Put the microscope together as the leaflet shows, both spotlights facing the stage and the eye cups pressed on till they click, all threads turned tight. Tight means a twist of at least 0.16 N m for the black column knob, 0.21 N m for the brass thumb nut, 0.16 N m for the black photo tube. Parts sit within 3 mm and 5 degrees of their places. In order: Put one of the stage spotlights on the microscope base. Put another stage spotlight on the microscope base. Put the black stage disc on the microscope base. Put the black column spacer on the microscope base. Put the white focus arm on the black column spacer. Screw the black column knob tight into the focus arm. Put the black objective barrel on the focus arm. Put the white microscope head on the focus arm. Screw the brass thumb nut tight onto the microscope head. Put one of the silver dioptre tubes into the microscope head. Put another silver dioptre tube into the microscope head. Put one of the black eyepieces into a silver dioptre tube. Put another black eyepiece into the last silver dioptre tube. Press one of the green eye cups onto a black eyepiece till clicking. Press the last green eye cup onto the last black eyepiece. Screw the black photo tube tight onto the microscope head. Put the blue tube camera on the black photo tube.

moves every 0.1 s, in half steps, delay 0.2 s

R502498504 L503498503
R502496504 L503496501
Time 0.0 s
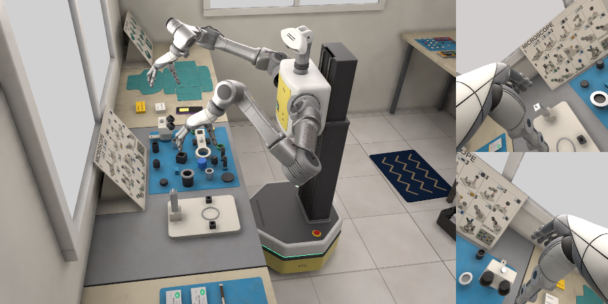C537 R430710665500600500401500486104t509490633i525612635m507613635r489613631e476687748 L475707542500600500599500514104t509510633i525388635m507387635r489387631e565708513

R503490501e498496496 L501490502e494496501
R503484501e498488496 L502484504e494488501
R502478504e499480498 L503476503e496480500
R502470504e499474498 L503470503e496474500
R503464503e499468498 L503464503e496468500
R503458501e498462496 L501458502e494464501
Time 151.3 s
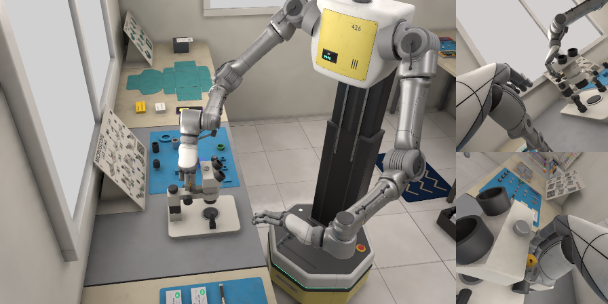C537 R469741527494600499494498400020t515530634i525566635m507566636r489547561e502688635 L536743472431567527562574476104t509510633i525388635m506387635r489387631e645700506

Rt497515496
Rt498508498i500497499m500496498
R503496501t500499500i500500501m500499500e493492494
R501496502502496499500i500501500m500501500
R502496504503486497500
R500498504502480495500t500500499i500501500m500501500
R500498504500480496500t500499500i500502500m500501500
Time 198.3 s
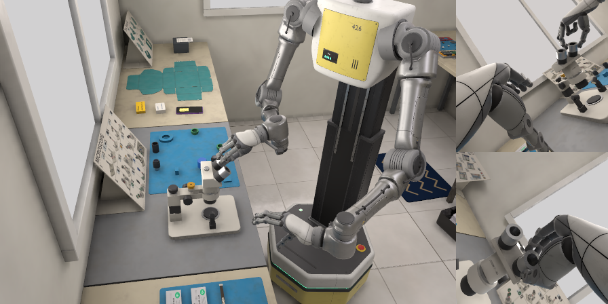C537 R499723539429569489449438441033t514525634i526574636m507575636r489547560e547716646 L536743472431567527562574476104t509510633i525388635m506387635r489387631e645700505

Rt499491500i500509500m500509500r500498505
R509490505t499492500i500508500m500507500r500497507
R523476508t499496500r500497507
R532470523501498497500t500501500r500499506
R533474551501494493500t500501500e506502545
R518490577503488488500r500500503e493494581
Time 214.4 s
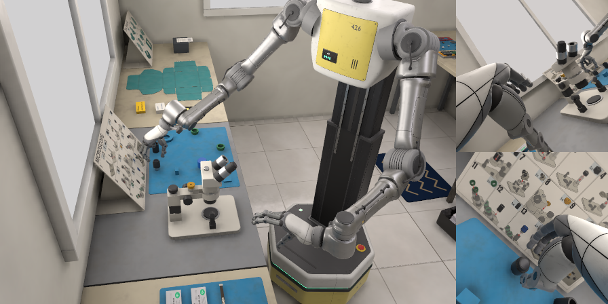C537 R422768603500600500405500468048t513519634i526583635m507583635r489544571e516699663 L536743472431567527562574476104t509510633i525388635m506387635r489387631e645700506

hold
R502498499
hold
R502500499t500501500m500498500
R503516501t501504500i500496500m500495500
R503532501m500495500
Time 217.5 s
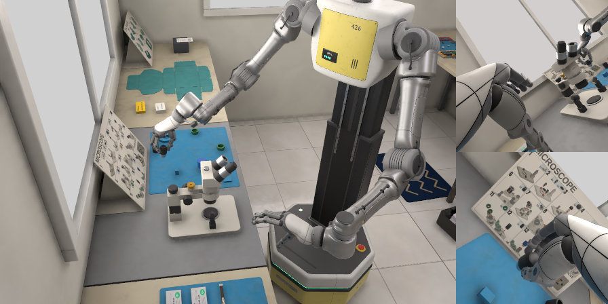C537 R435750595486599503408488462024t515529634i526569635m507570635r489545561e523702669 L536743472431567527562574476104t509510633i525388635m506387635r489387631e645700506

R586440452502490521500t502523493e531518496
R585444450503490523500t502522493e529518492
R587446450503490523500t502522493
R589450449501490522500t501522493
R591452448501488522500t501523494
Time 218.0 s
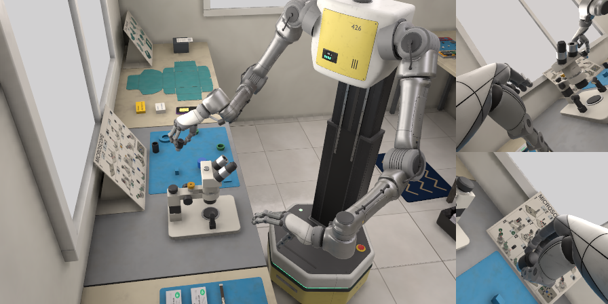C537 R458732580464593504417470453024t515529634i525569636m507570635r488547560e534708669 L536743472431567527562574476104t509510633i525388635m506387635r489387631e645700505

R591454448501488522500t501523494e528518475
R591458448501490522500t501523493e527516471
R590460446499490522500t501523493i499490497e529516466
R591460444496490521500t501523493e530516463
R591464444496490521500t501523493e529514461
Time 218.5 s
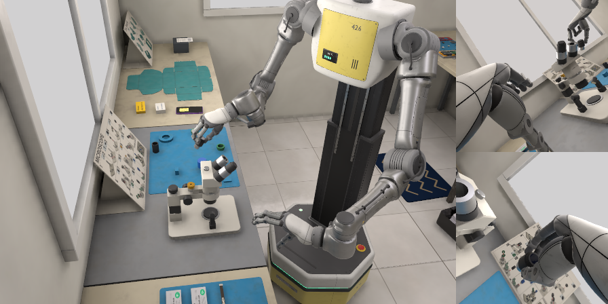C537 R479721567447585500428456446024t515529635i525569636m507569635r488547560e541712664 L536743472431567527562574476104t509510633i525388635m506387635r489387631e645700505

R591466444498490520500t501523493e528512458
R589470443498490520500t501523493e527510456
R580476444496490517500t501523493e526510454
R573482447497492512500t501523493e521508452
R551494452499496507500t501523493e500500454
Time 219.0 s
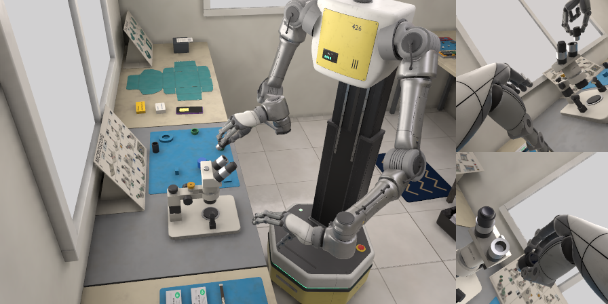C537 R503711550431572492445441442024t515529635i526568636m507569636r488547560e551717652 L536743472430567527562575476104t509510633i525388635m506387635r489387631e645700505

R530508459500498504500t501523493e476492460
R507516475t501523493e473492477
R490518491t501523493
R487510501t501523493m499487494
Rt501523493
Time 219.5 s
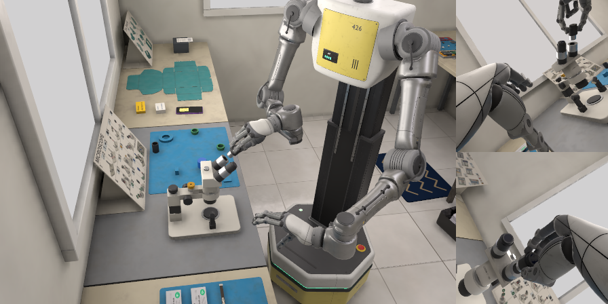C537 R510713540428569491448438441024t515529635i526568636m507569636r488547560e548716644 L536743472431567527562575476104t509510633i525388635m506387635r489387631e645700505

Rt501523493
R501500502t501523493
Rt501523493
R496502502t501523493
R494502501499500498500t501523493
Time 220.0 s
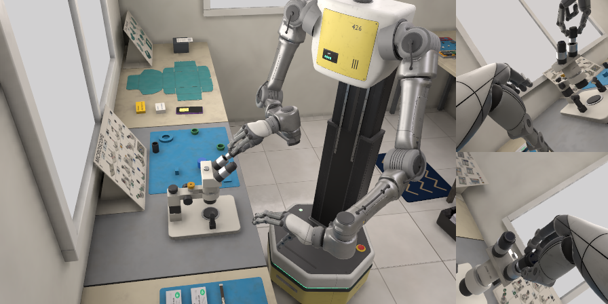C537 R509713540428569491448438441024t515529635i526568636m506569635r488547560e548716644 L536743472431567527562574476104t509510633i525388635m506387635r489387631e645700505

R494504501t501523493
R494504501t501523493
Rt501523493
R496502502t501523493
R496502502t501523493
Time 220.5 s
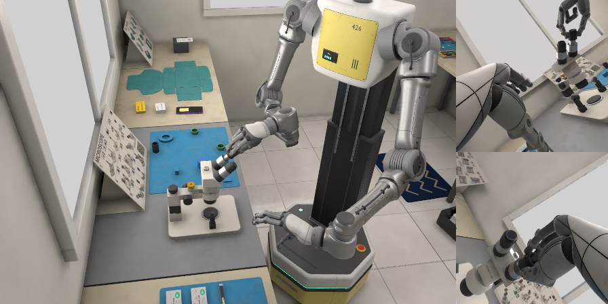C537 R507715540429570491448439441024t515529635i526568636m506569635r488547560e547716644 L536743472431567527562574476104t509510633i525388635m506387635r489387631e645700505

R494504502t500523493
R494504502t500523493
R494504502t500523493
R494504502t500523493
R494506501t500523493
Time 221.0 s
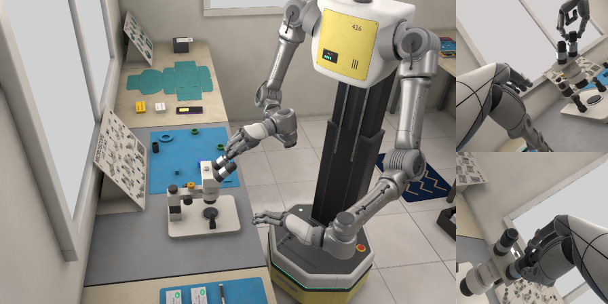C537 R506716540429570491448439441024t515529635i526568636m506569635r488547560e547715645 L536743472431567527562574476104t509510633i525388635m506387635r489387631e645700505

R494506501t500523493
R494504502t500523493
R494502502t500523493
R496502502t500523493
Rt500523493
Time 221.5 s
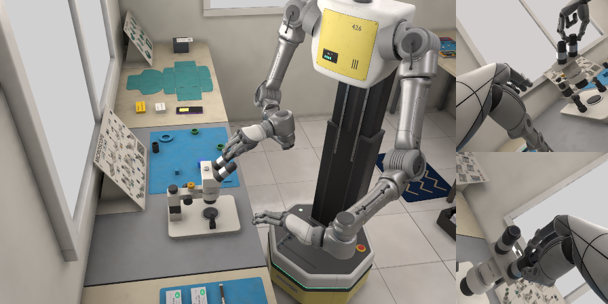C537 R504718539429570491448439441024t515529635i526568636m506569635r488547560e546715645 L536743472431567527562574476104t509510633i525388635m506387635r489387631e645700505

R499500503t500523493
Rt500523493
Rt500523493
Rt500519494i499492497m500489495
Rt500508498i499497499m500495498
R501498502t500499500i500501500m500501500
hold
Ri500501500m500501500
Rt500500499i500501500m500501500
Rt500499500i500503500m500502500
Rt499495500i500507500m500506500r500499502
R502498504t499492500i500509500m500509500r501498506
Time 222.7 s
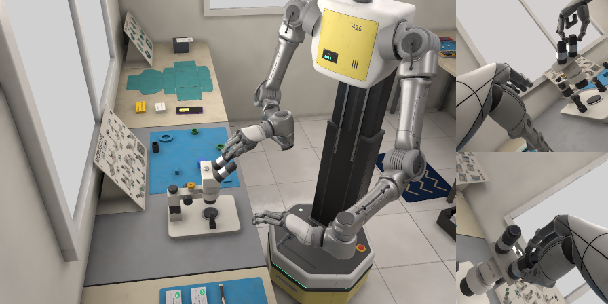C537 R504718539429570491448439441028t515526634i526570636m506571635r488547560e546715645 L536743472431567527562574476104t509510633i525388635m506387635r489387631e645700505

R513486505t499492500i500511500m500511500r501497507
R527472508t499492499i500510500m500511500r501498507
R536468528m501507500r500499505
R538472553501498497500e511504537
R523488579501492493500t500499500r500500502
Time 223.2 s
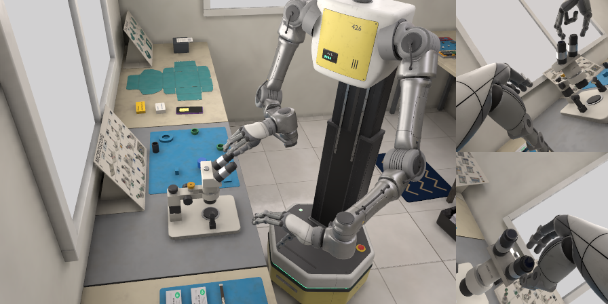C537 R509714542429570490448439441054t513516634i526585636m506586635r490544569e549716646 L536743472431567527562575476104t509510633i525388635m506387635r489387631e645700505

R503510599503488488500
R489526607506486482500
R483530607507484480500e471462632
R481534604507482480500e462446636
R480538600508480479500e462432634
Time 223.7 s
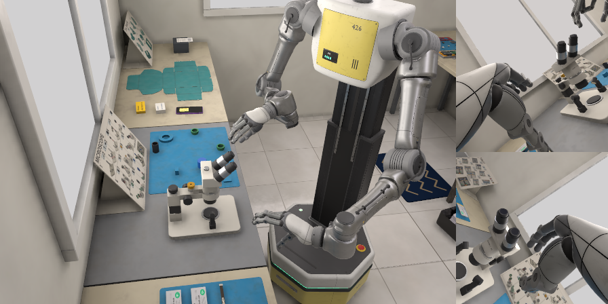C537 R511716563438577486447446434056t513515634i526586636m507587635r490544571e548714667 L536743472431567527562575476104t509510633i525388635m506387635r489387631e645700505

R477540599508482479500e463420627
R477542599509482481500e462408619
R476544597509482481500e461400608
R475546595508480479500
R475548593511480480500
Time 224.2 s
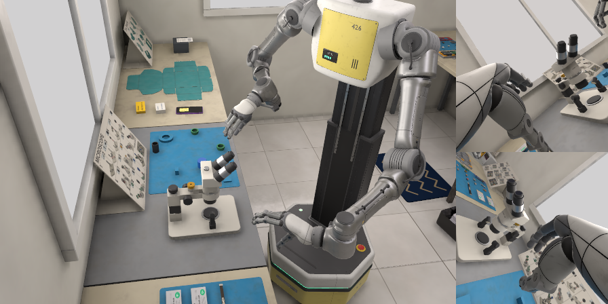C537 R506727590457589483452461421056t513515634i526586636m507587635r490544571e539694703 L536743472431567527562574476104t509510633i525388635m506387635r489387631e645699505

R477550593512482482500
R476552591512482482500
R475554589513482479500
R475558585514482481500
R476560582514480481500
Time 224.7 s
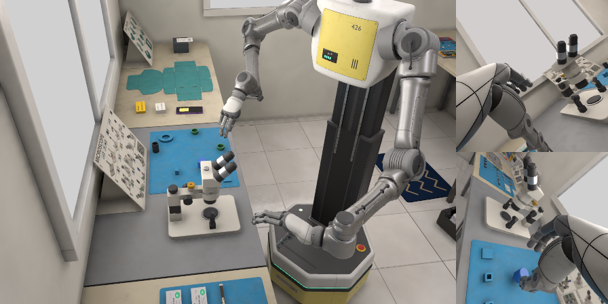C537 R500743617479597487463480410056t513515634i526586636m507587635r490544571e531664725 L536743472431567527562574476104t509510633i525388635m506387635r489387631e645700505

R475564580514480483500
R476568576514482483500
R483570566512486486500
R486566554511488489500
R491562539508492492500
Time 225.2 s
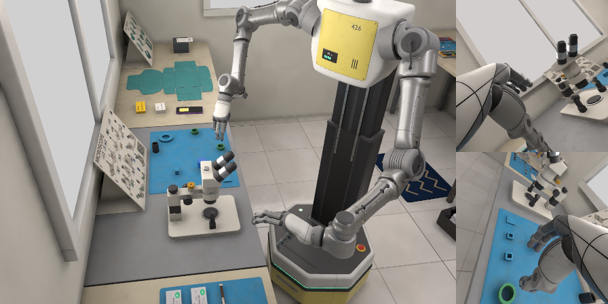C537 R495760636495600496476494403056t513515634i526586636m507587635r490544571e525655725 L536743472431567527562574476104t509510633i525388635m506387635r489387631e645700505

R493554525
R501544513502498499500
R502530506
R503516501
hold
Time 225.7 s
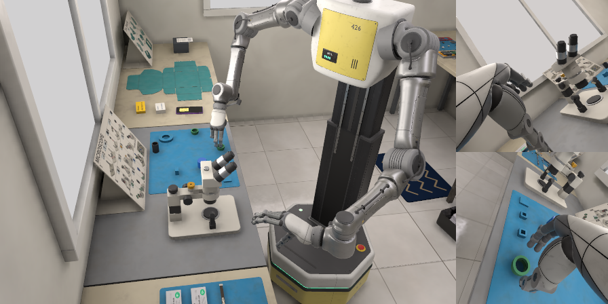C537 R493775644500600499481499402056t513515634i526586636m507587635r490544571e523661722 L536743472431567527562574476104t509510633i525388635m506387635r489387631e645700505

hold
hold
R505510502t500503500i500497500m500497500
R507522501t501505500i500495500m500495500
R504522500502500499500t501505500i500495500
R504516498t501504500i500494500m500495500
